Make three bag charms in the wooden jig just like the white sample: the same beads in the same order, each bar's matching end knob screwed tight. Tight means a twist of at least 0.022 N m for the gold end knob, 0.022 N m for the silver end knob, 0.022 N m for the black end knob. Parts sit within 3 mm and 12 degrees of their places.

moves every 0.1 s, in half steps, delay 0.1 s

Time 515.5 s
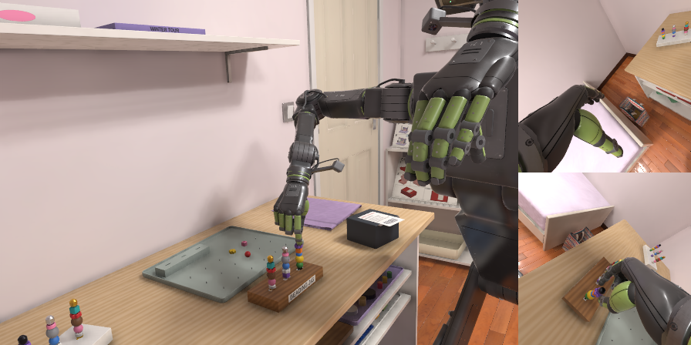C513 R516600492501600500458501409004t505533624i526561625m506545575r490541567l479539560e541523583 L549527364500600500586500552096t515512623i521394624m504394625r487393622l472396602e623528352

Rt502508500i498492499
Rt507509499i495491498
Rt508506499
Rt507504499
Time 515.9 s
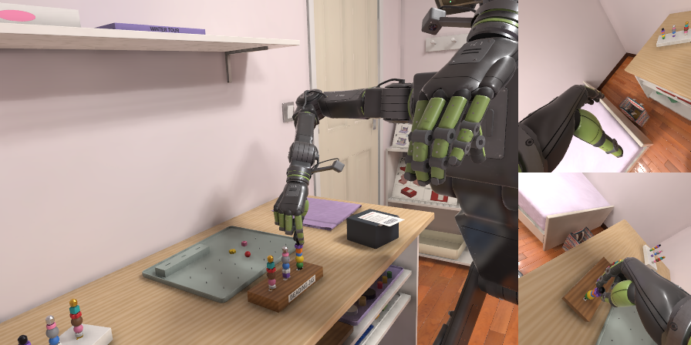C513 R516600492501600500458501409000t506539624i524555625m506545575r490541567l479539560e541523583 L549527364500600500586500552096t515512623i521394624m504394625r487393622l472396602e623528352

Rt507504499i497496498
Rt507505499
Rt508505499i496495498
Rt508506498i496495498
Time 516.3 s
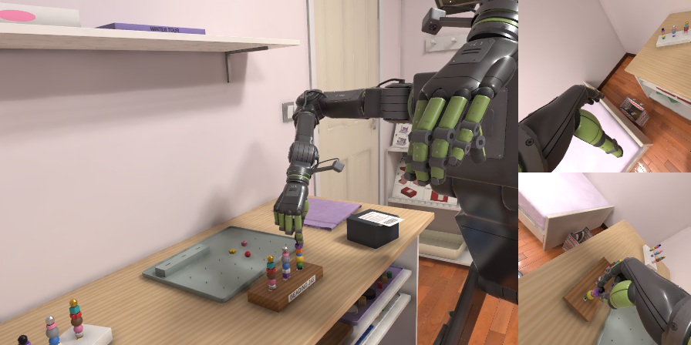C513 R516600492501600500458501409000t509537625i522557625m506545575r490541567l479539560e541523583 L549527364500600500586500552096t515512623i521394624m504394625r487393622l472396602e623528352

Rt508506498i496494498
Rt508508497i497493497
hold
Rt503500499i498501500
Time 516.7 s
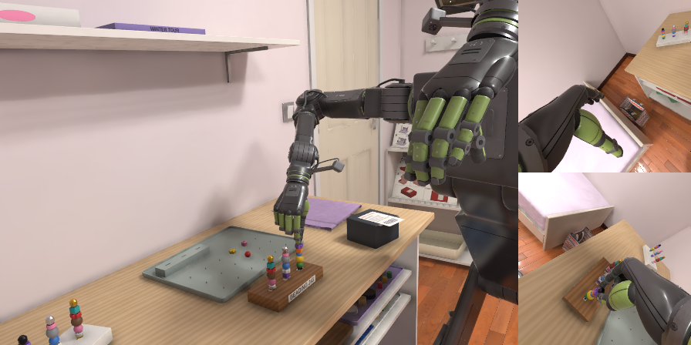C513 R516600492501600500458501409002t516535625i517559625m506545575r490541567l479539560e541523583 L549527364500600500586500552096t515512623i521394624m504394625r487393622l472396602e623528352

Rt501497499i498504500
Rt501496500i499505500
Rt499497500i501504500
Rt494499500i506502500
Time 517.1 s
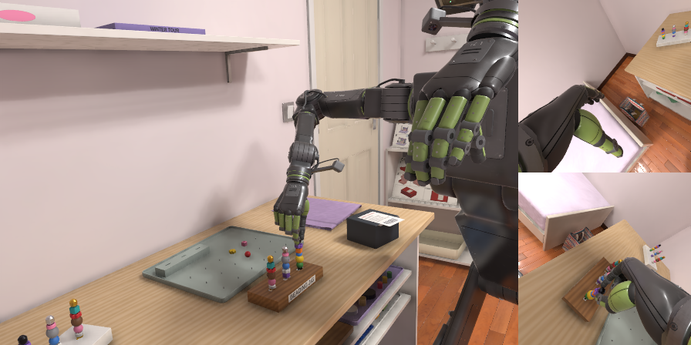C513 R516600492501600500458501409008t517531624i516563625m506545575r490541567l479539560e541523583 L549527364500600500586500552096t515512623i521394624m504394625r487393622l472396602e623528352

Rt488502500i510498500
Rt488505500i511495500
Rt492506500i506494500
Rt500508500i501493499
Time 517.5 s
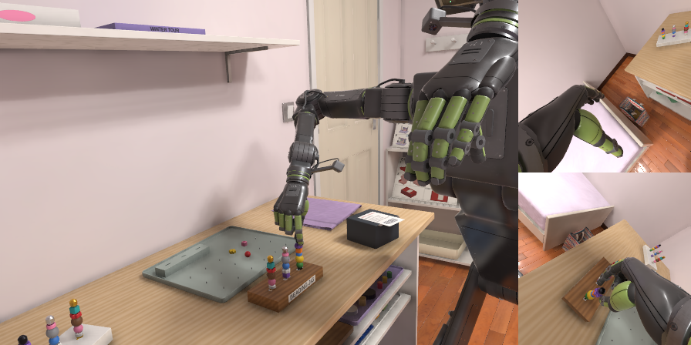C513 R516600492501600500458501409003t504535625i527560626m506545575r490541567l479539560e541523583 L549527364500600500586500552096t515512623i521394624m504394625r487393622l472396602e623528352

Rt505509499i496491498
Rt507509499i495491498
Rt507504500i496495499
Rt507504499
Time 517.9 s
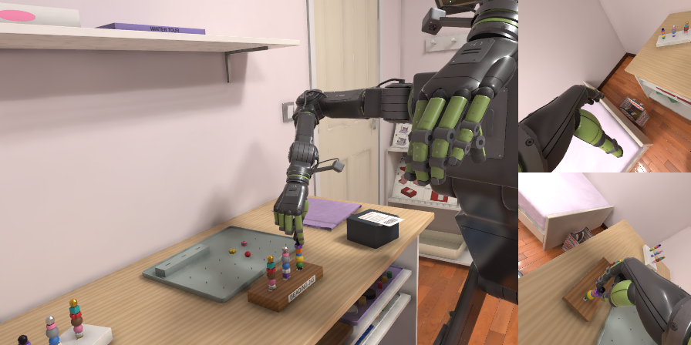C513 R516600492501600500458501409000t506539625i524555625m506545575r490541567l479539560e541523583 L549527364500600500586500552096t515512623i521394624m504394625r487393622l472396602e623528352

Rt508504499i497496498
Rt508505498i497496498
Rt508506498i496495498
Rt508507497i496495497
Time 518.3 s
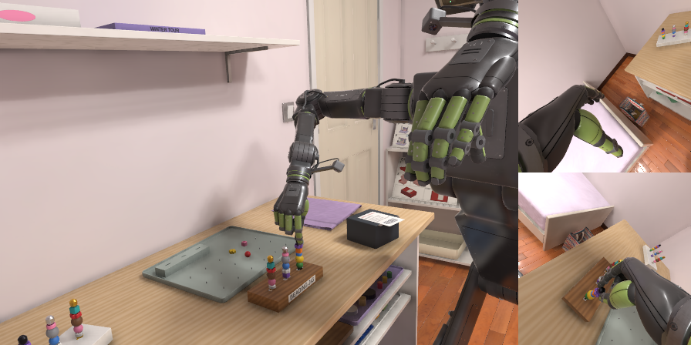C513 R516600492501600500458501409000t510536625i521557626m506545575r490541567l479539560e541523583 L549527364500600500586500552096t515512623i521394624m504394625r487393622l472396602e623528352

Rt508507497i496494497
Rt507508497
Ri499493498
Rt502499500i499502500
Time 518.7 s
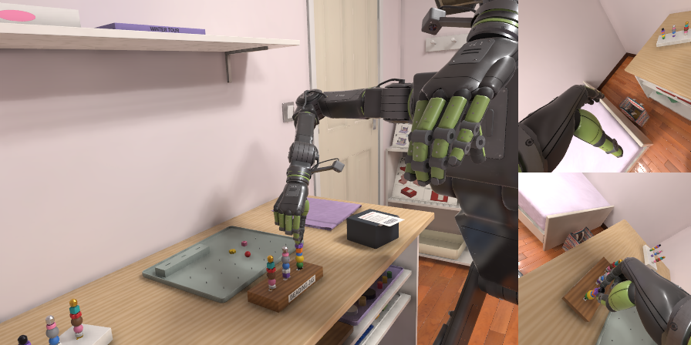C513 R516600492501600500458501409002t516535625i516559625m506545575r490541567l479539560e541523583 L549527364500600500586500552096t515512623i521394624m504394625r487393622l472396602e623528352

Rt501496500i499505500
Rt500496500
Rt495497500i503503500
Rt490500500i508500500
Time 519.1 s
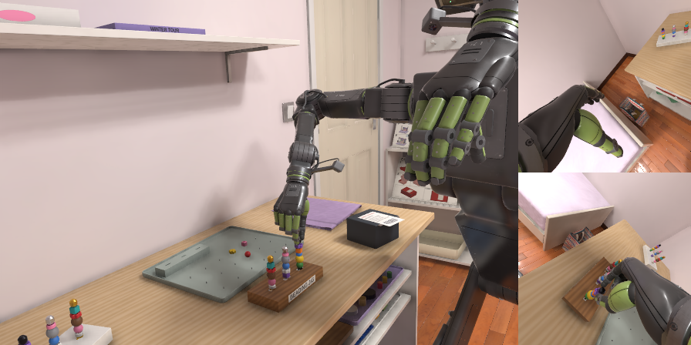C513 R516600492501600500458501409008t516531625i516563625m506545575r490541567l479539560e541523583 L549527364500600500586500552096t515512623i521394624m504394625r487393622l472396602e623528352

Rt487504500i511496500
Rt490507500i509494500
Rt497507500i504494500
Rt504509499i498492499
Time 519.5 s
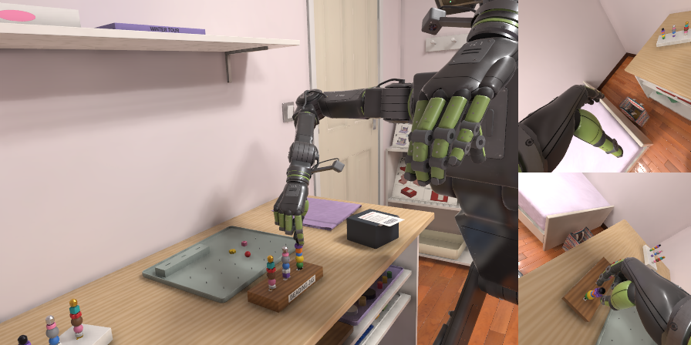C513 R516600492501600500458501409000t503536625i527558625m506545575r490541567l479539560e541523583 L549527364500600500586500552096t515512623i521394624m504394625r487393622l472396602e623528352

Rt508509499i496491498
Rt508505499i496494498
hold
Rt507504499i497496498
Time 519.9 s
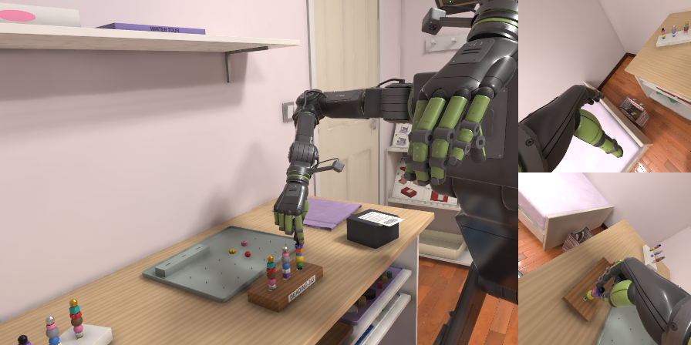C513 R516600492501600500458501409000t507539625i524555625m506545575r490541567l479539560e541523583 L549527364500600500586500552096t515512623i521394624m504394625r487393622l472396602e623528352

Rt507505499i496496498
Rt508505498i496495498
Rt508506498i495495498
Rt509507498
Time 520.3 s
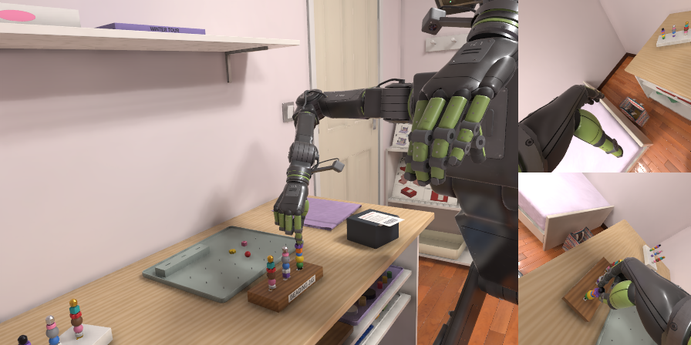C513 R516600492501600500458501409001t510536625i520558626m506545575r490541567l479539560e541523583 L549527364500600500586500552096t515512623i521394624m504394625r487393622l472396602e623528352

Rt508508497i497494497
hold
Rt501499499i498501500
Rt501496500i499504501
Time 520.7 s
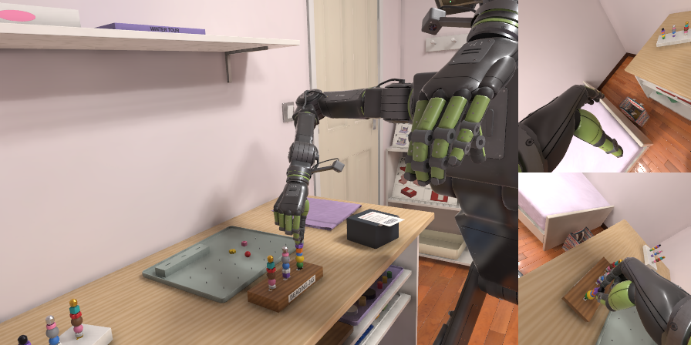C513 R516600492501600500458501409003t517535625i516559625m506545575r490541567l479539560e541523583 L549527364500600500586500552096t515512623i521394624m504394625r487393622l472396602e623528352

Rt500495500i499505500
Rt498497500i502504500
Rt492499500i506501500
Rt488503500i511497500
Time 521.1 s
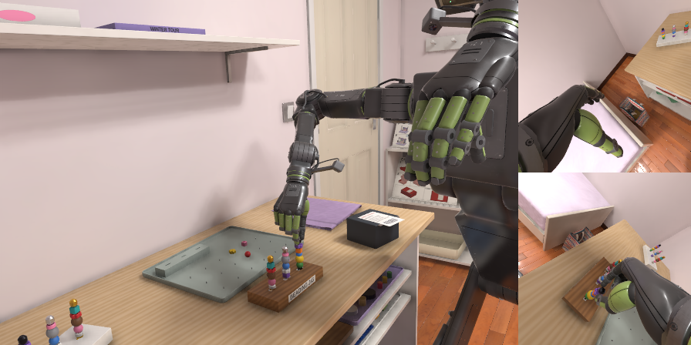C513 R516600492501600500458501409009t514530625i518564626m506545575r490541567l479539560e541523583 L549527364500600500586500552096t515512623i521394624m504394625r487393622l472396602e623528352

Rt488506500i511495500
Rt494507500i506494500
Rt501508500i499493499
Rt506509499i495491498
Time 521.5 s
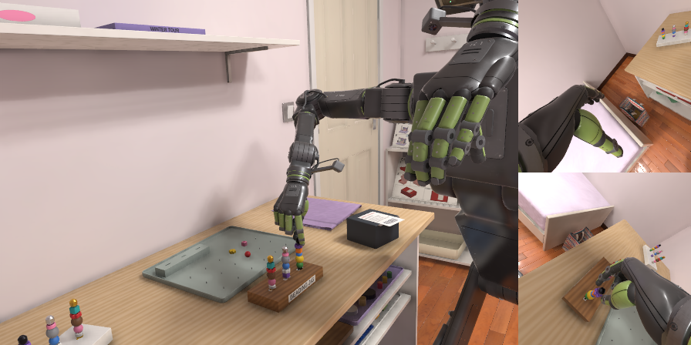C513 R516600492501600500458501409000t504537625i527557626m506545575r490541567l479539560e541523583 L549527364500600500586500552096t515512623i521394624m504394625r487393622l472396602e623528352

Rt507509499i495491498
Rt507504499i497495498
Rt507504499i497496498
Rt508504499i497496498
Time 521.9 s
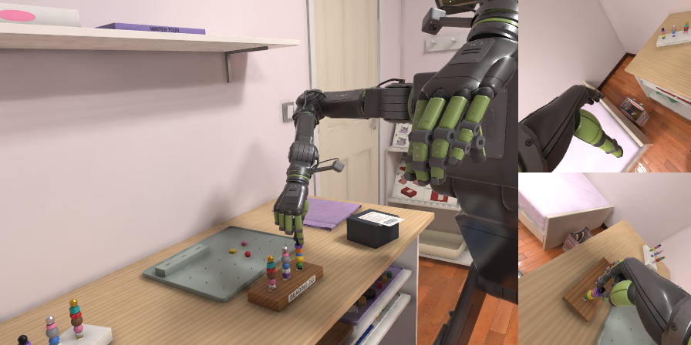C513 R516600492501600500458501409000t507538625i523556625m506545575r490541567l479539560e541523583 L549527364500600500586500552096t515512623i521394624m504394625r487393622l472396602e623528352

Rt508505498i496496498
Rt508506498i496495498
Rt508507497i496494497
Rt508507497i497493497
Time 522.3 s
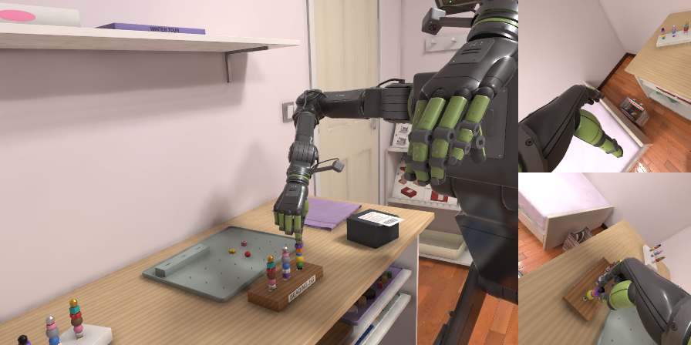C513 R516600492501600500458501409001t512535625i519558626m506545575r490541567l479539560e541523583 L549527364500600500586500552096t515512623i521394624m504394625r487393622l472396602e623528352

Rt507508497
Ri499493498
Rt502498500i499503500
Rt500496500i499506500
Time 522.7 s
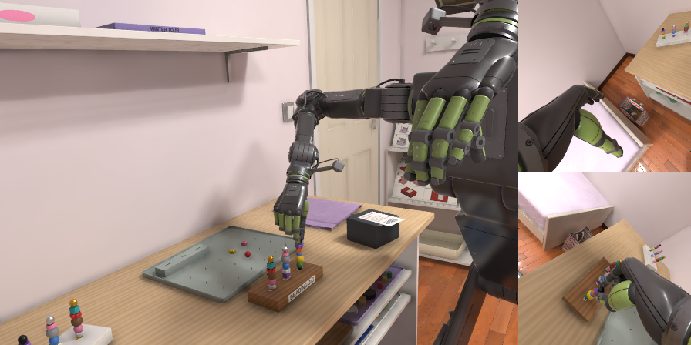C513 R516600492501600500458501409003t518534625i516559625m506545575r490541567l479539560e541523583 L549527364500600500586500552096t515512623i521394624m504394625r487393622l472396602e623528352

Rt498496500i500505500
Rt494498500i504503500
Rt489501500i509499500
Rt487505500i511495500
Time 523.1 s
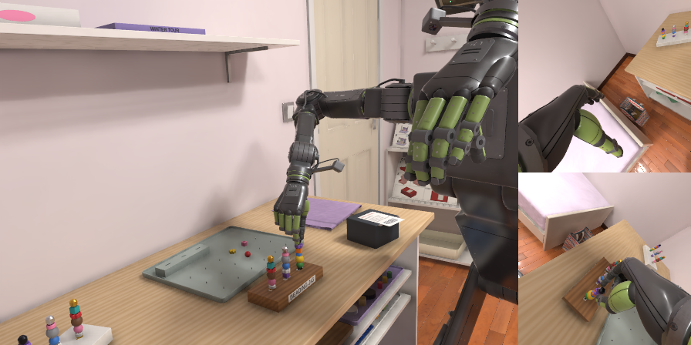C513 R516600492501600500458501409009t511531625i520564625m506545575r490541567l479539560e541523583 L549527364500600500586500552096t515512623i521394624m504394625r487393622l472396602e623528352

Rt491506500i508494500
Rt498508499i502493499
Rt505509499i497492499
Rt508509499i496491498
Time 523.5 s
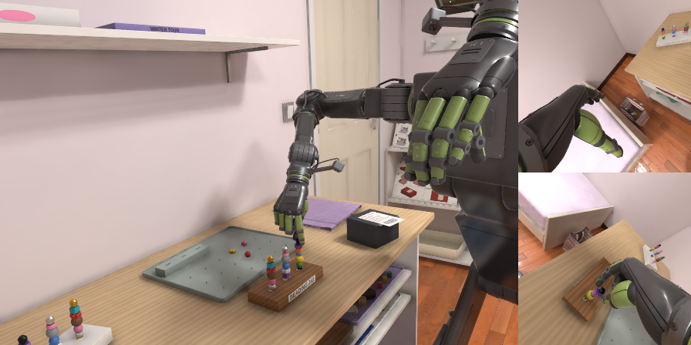C513 R516600492501600500458501409000t505539624i526556625m506545575r490541567l479539560e541523583 L549527364500600500586500552096t515512623i521394624m504394625r487393622l472396602e623528352

Rt507505500i496495499
Rt507504499
R503500501t507504499
Rt508505499i497496498
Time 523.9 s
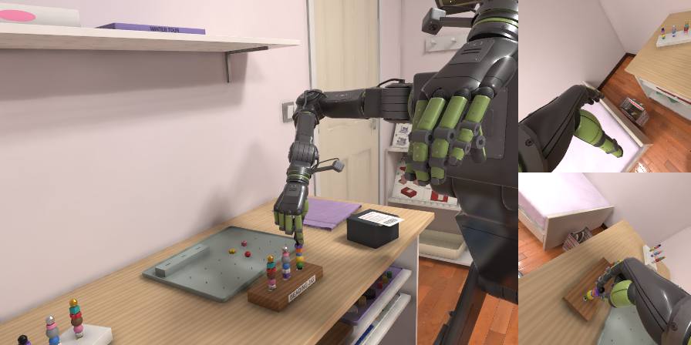C513 R516600492501600500458501409000t507538625i523556626m506545575r490541567l479539560e541523583 L549527364500600500586500552096t515512623i521394624m504394625r487393622l472396602e623528352

Rt508505498i496495497
Rt508506498i495495498
Rt508507497
Rt507508497i497493498
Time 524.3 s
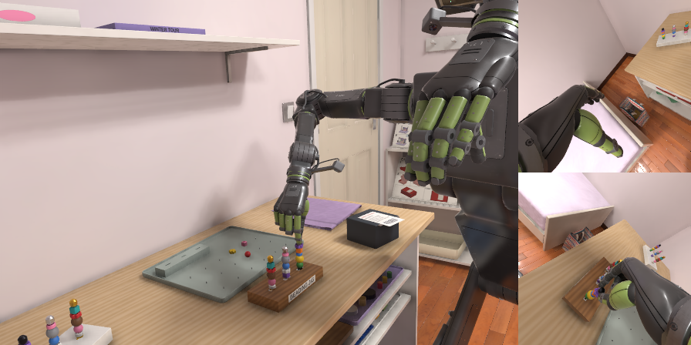C513 R516600492501600500458501409001t512535625i518559626m506545575r490541567l479539560e542523583 L549527364500600500586500552096t515512623i521394624m504394625r487393622l472396602e623528352

Rt507508497
Rt503499500i498501500
Rt502496500i499505500
Rt500496500
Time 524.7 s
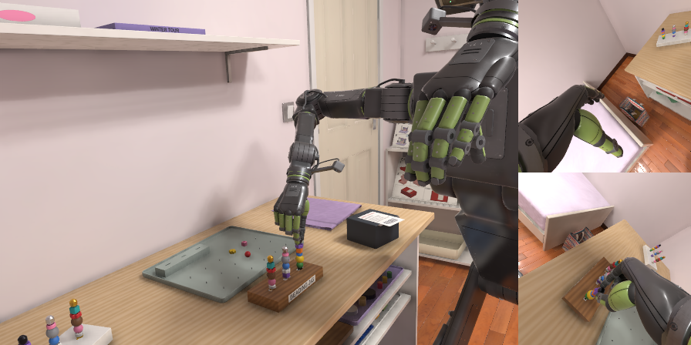C513 R516600492501600500458501409005t517533625i515561626m506545575r490541567l479539560e542523583 L549527364500600500586500552096t515512623i521394624m504394625r487393622l472396602e623528352

Rt497497500i503504500
Rt491500500i508500500
Rt487504500i511497500
Rt489506500i510495500
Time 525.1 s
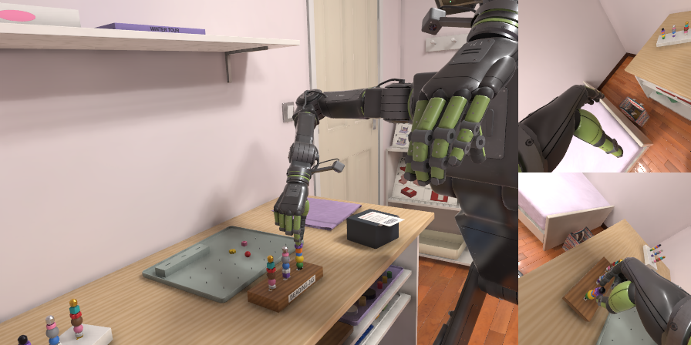C513 R516600492501600500458501409007t508531625i523563626m506545575r490541567l479539560e541523583 L549527364500600500586500552096t515512623i521394624m504394625r487393622l472396602e623528352

Rt495507499i504494499
Rt503508499i499492498
Rt507509499i495490498
Rt508506500i496493499
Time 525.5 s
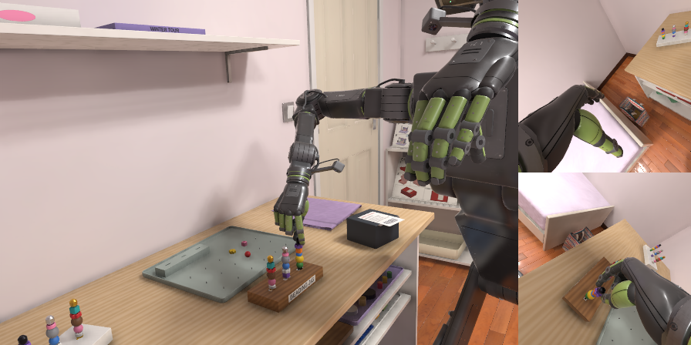C513 R516600492501600500458501409000t506540624i525555625m506545575r490541567l479539560e541523583 L549527364500600500586500552096t515512623i521394624m504394625r487393622l472396602e623528352

hold
Rt507504499i497496498
Rt507504499i496496498
Rt508505498i496496497
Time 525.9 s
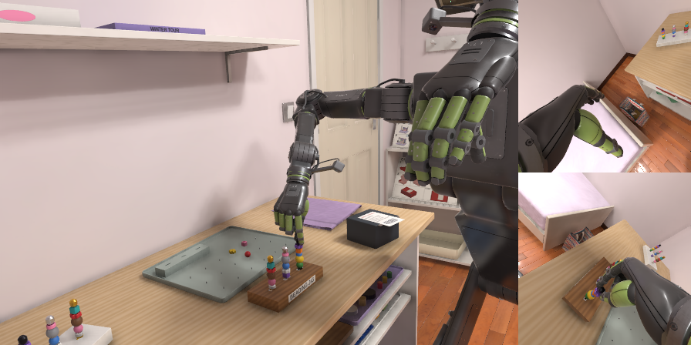C513 R516600492501600500458501409000t508538625i523556626m506545575r490541567l479539560e541523583 L549527364500600500586500552096t515512623i521394624m504394625r487393622l472396602e623528352

Rt508506498i496495498
Rt508507497i496494497
Rt508507498
Rt507508497
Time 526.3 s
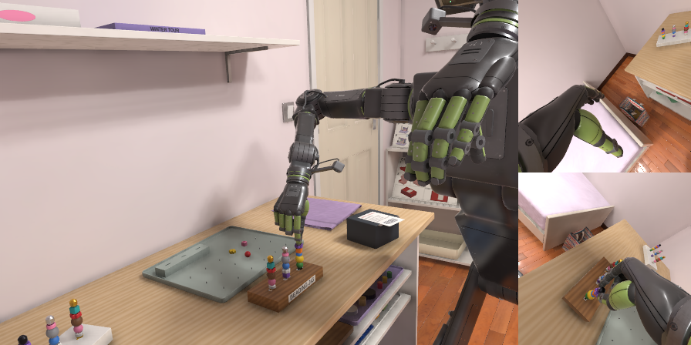C513 R516600492501600500458501409002t514535625i517559625m506545575r490541567l479539560e541523583 L549527364500600500586500552096t515512623i521394624m504394625r487393622l472396602e623528352

Rt503500499i498501500
Rt501497499i498504500
Rt501496500i499505500
Rt499497500i501504500
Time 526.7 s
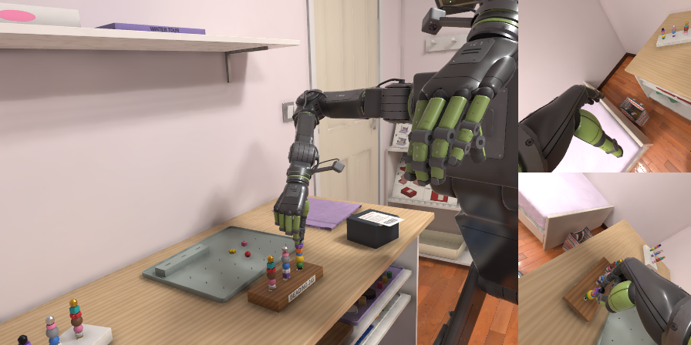C513 R516600492501600500458501409006t516532624i515562625m506545575r490541567l479539560e541523583 L549527364500600500586500552096t515512623i521394624m504394625r487393622l472396602e623528352

Rt494499500i506502500
Rt489502500i510498500
Rt488505500i511495500
Rt492506500i506494500
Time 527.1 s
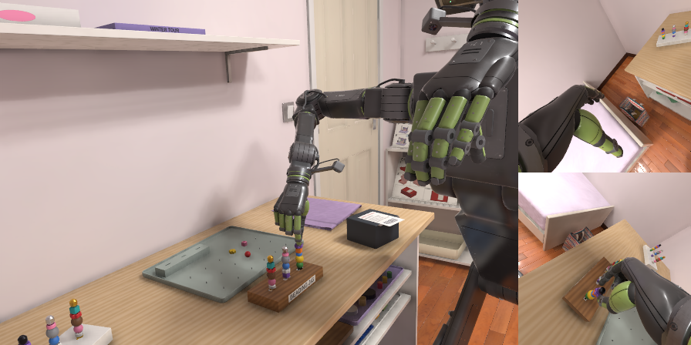C513 R516600492501600500458501409006t506533625i525562625m506545575r490541567l479539560e541523583 L549527364500600500586500552096t515512623i521394624m504394625r487393622l472396602e623528352

Rt499508499i500493499
Rt505509499i496491498
Rt507509499i495491498
Rt507504500i497495499
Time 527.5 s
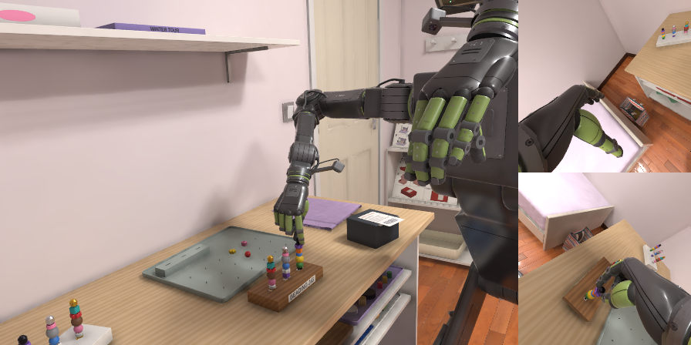C513 R516600492501600500458501409000t506540624i525555625m506545575r490541567l479539560e541523583 L549527364500600500586500552096t515512623i521394624m504394625r487393622l472396602e623528352

Rt507504500i497496499
Rt508504499i497496498
Rt508505499i497496498
Rt508505498i496495498
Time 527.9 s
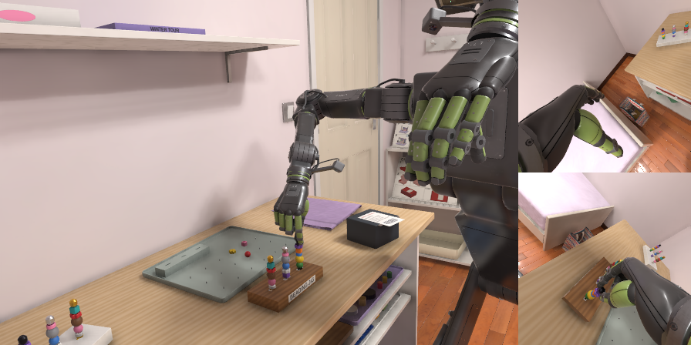C513 R516600492501600500458501409000t508537625i522557626m506545575r490541567l479539560e542523583 L549527364500600500586500552096t515512623i521394624m504394625r487393622l472396602e623528352

Rt508506498i496495498
Rt508507497i496494497
Rt507508497
Rt506509497
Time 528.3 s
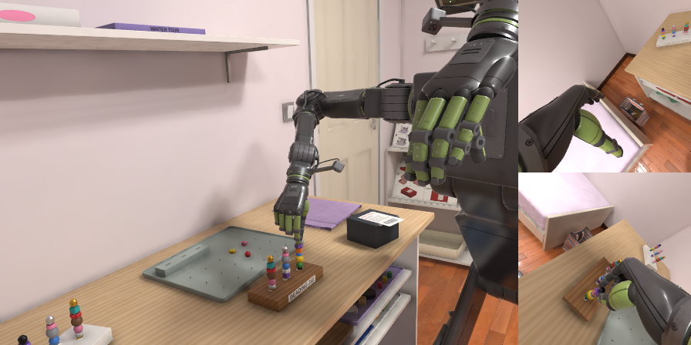C513 R516600492501600500458501409002t515535625i516559625m506545575r490541567l479539560e541523583 L549527364500600500586500552096t515512623i521394624m504394625r487393622l472396602e623528352

R502498499t502498500i499502500
Rt501495500i499505500
Rt499495500i499505500
Rt495497500i503503500
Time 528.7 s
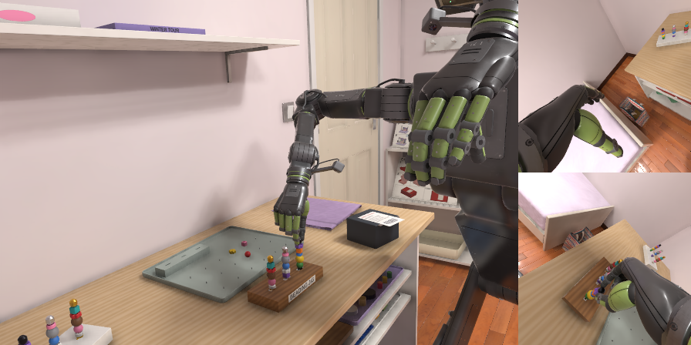C513 R516600492501600500458501409008t517531625i515563625m506545575r490541567l479539560e541523582 L549527364500600500586500552096t515512623i521394624m504394625r487393622l472396602e623528352

Rt490501500i509500500
Rt487505500i511496500
Rt490507500i509494500
Rt497507500i503493500
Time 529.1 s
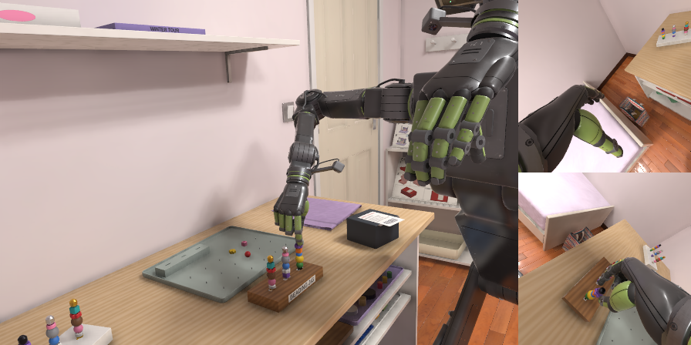C513 R516600492501600500458501409004t504534625i527560625m506545575r490541567l479539560e541523582 L549527364500600500586500552096t515512623i521394624m504394625r487393622l472396602e623528352

Rt504508499i498492499
Rt507509499i495491498
Rt508505499i496494498
hold
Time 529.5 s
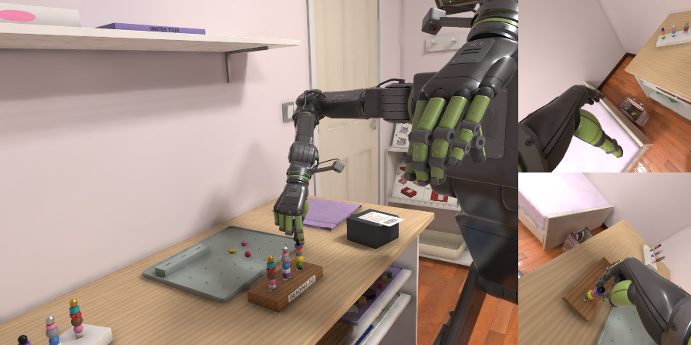C513 R516600492501600500458501409000t506539625i524555625m506545575r490541567l479539560e541523582 L549527364500600500586500552096t515512623i521394624m504394625r487393622l472396602e623528352

Rt507504499i497496498
Rt507505498i496496498
Rt508505498
Rt508506498i496495498
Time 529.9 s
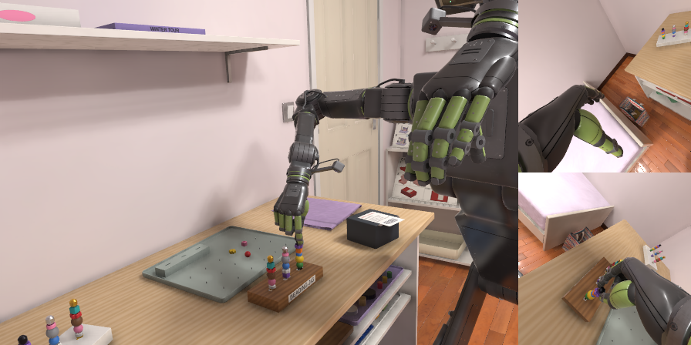C513 R516600492501600500458501409000t510536625i521557625m506545575r490541567l479539560e541523582 L549527364500600500586500552096t515512623i521394624m504394625r487393622l472396602e623528352

Rt508507498i496494498
hold
Rt506509497
Rt502500500i499501500
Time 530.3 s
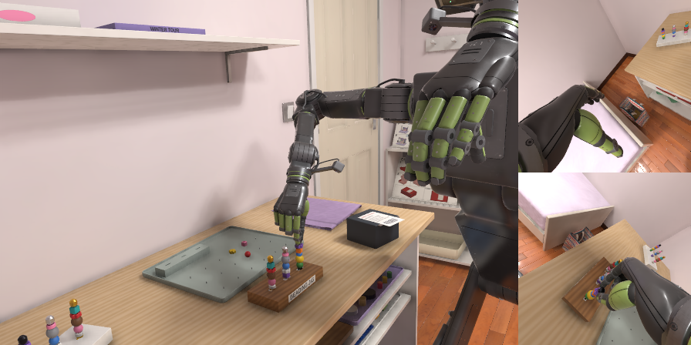C513 R516600492501600500458501409002t516535625i516559626m506545575r490541567l479539560e541523582 L549527364500600500586500552096t515512623i521394624m504394625r487393622l472396602e623528352

Rt501497500i499504500
Rt500495500i499505500
Rt497496499i501504499
Rt492499500i506501500
